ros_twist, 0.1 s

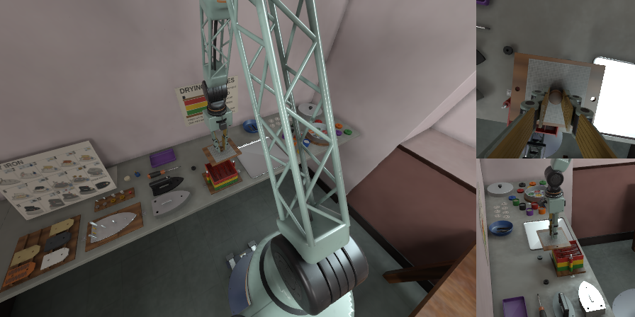R 671 -45 196, 2 -1 -100, 4 -100 1, 26. Base. Head -28 49. Camera 49 174 838, 58 -31 -75, -47 -88 0

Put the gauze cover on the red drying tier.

twist: {linear: {x: -0.186, y: 0.112, z: 0.019}, angular: {x: 0.01, y: -0.02, z: -0.12}}
gripper: {position: 0.016}
cmd_vel: {linear: {x: 0.000, y: 0.000}, angular: {z: 0.00}}
head: {pan: 0.00, tilt: 0.00}
